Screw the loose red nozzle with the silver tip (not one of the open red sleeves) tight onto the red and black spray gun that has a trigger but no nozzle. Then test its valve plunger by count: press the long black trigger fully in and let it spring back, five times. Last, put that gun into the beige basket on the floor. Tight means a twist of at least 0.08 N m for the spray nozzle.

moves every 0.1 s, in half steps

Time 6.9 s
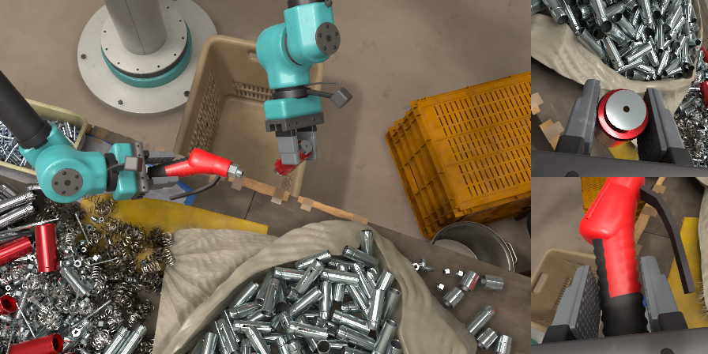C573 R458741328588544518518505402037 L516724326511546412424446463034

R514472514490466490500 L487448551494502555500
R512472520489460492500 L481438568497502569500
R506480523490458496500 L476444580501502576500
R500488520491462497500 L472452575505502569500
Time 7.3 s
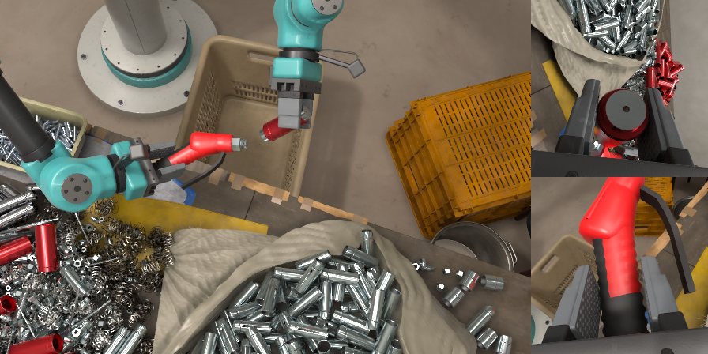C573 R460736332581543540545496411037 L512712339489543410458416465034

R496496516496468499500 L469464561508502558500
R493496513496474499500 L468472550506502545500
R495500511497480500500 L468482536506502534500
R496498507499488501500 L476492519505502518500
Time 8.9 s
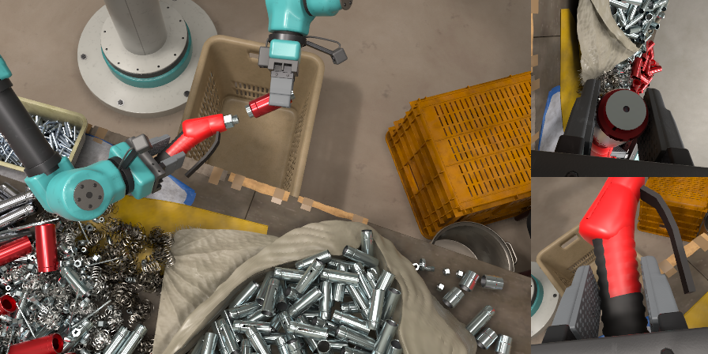C573 R459735336570545555564494423037 L507727353488541410489409460034

L484510502500498500500
hold
hold
hold
hold
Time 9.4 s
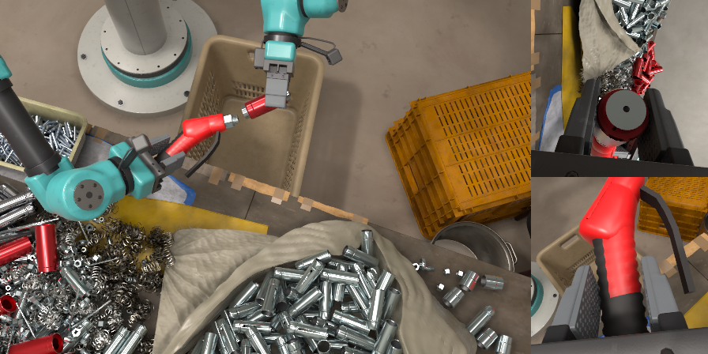C573 R459736336570545555564494423037 L506728354488542410489409460034

L496500499
L493500499
L493500499
L493500499
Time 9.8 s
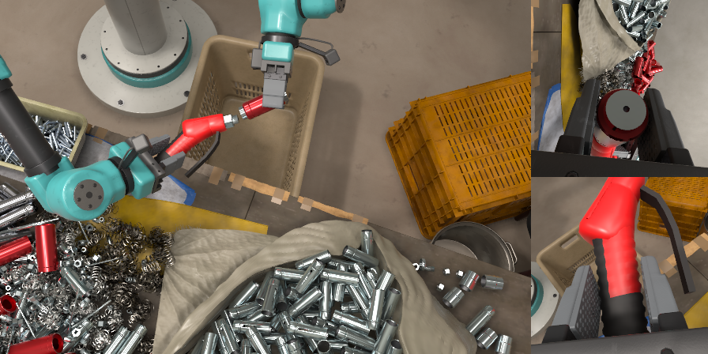C573 R459736336570545555564494423037 L504728353488542410489409460034

L493502499
L494502497
L494500497
L496500499
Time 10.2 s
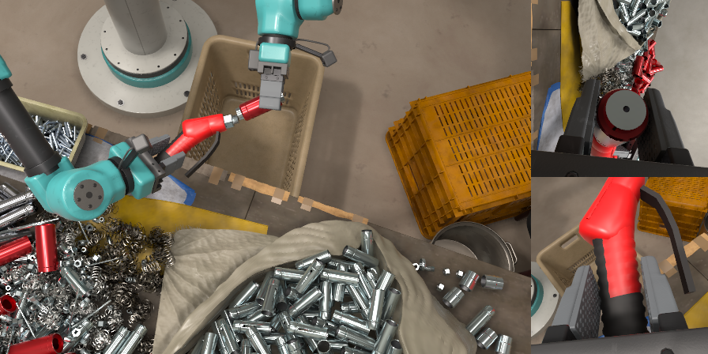C573 R459736336570545555564494423037 L503728353488542410489409460034

L494500500
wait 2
L500500500
hold
L503500500
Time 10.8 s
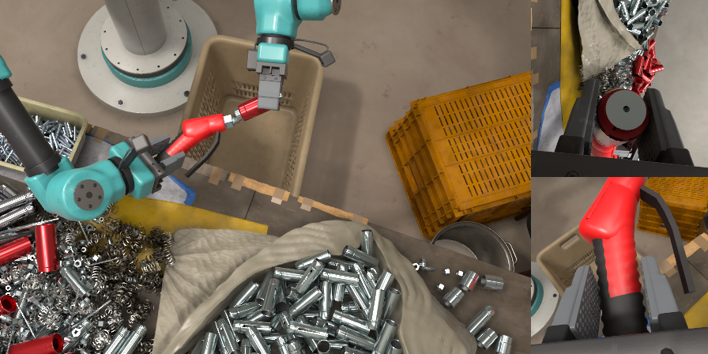C573 R459736336570545555564494423037 L503728353488542410489409460034

L501502501499500499500
L497502500
L493502499
L493500499
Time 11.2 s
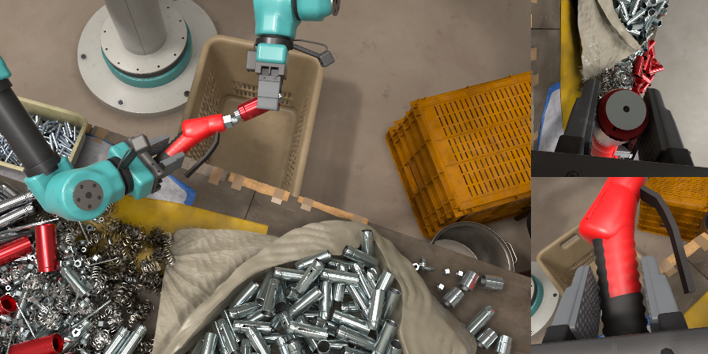C573 R458736336570545555564494423037 L502729353489541410489409460034

hold
L494502500
hold
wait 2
L497500500
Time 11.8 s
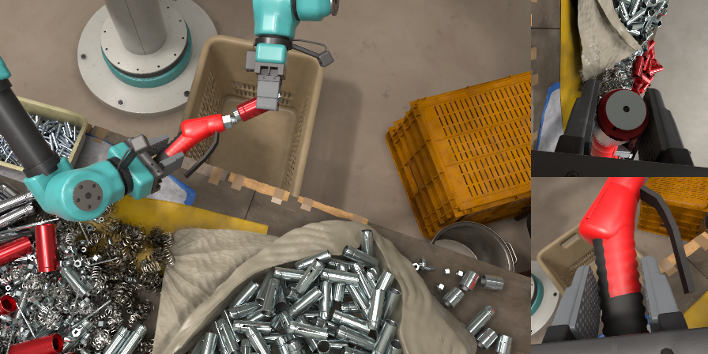C573 R458736336570545555564494424037 L502729353489541409489409460034

L500500497501502501500
L500500494
L498502493
L498502493
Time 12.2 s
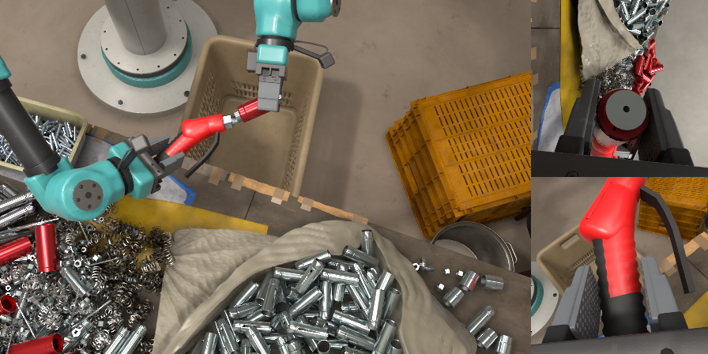C573 R458736336570545555564494423037 L502729352488541410489409460034

L498502493
L498502493
L498504493501504501500
L500504492501508504500
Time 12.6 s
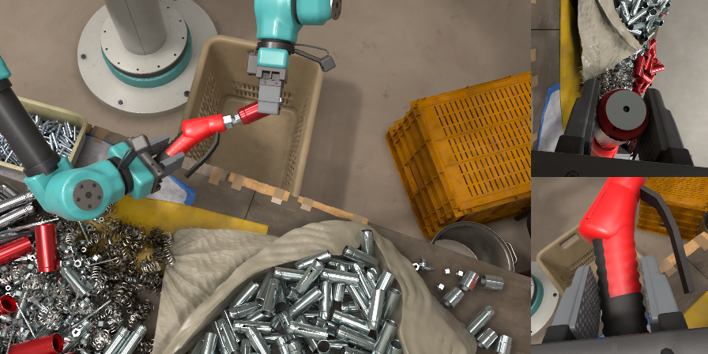C573 R458736336570545555564494423037 L503729351487542410489409460034

L500502492502510507500
L497504492502512507500
L497502494501512504500
L497502494501512504500
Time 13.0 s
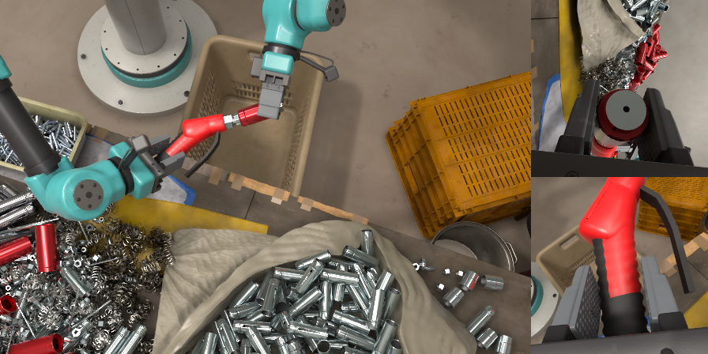C573 R459735336570545555564493424037 L502730349476542412490409460034

L499500499501508504500
L496500501501508504500
L494498503
L493498504
